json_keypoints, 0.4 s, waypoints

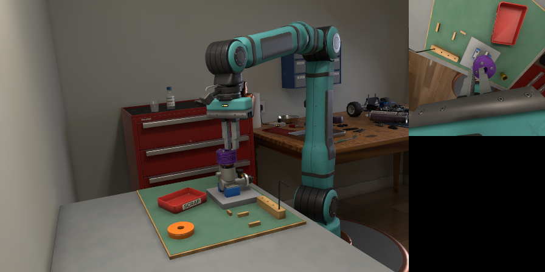R 486 249 162, 0 0 -100, 68 -73 0, 11. Camera 803 1072 372, -28 -94 -20, -95 30 -8
{"arm": {"points": [485.9, 249.0, 282.3, 475.3, 260.3, 162.3, 496.7, 237.4, 162.3]}}

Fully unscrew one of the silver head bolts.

{"arm": {"points": [486.0, 248.9, 276.6, 475.3, 260.2, 156.6, 496.8, 237.3, 156.6]}}
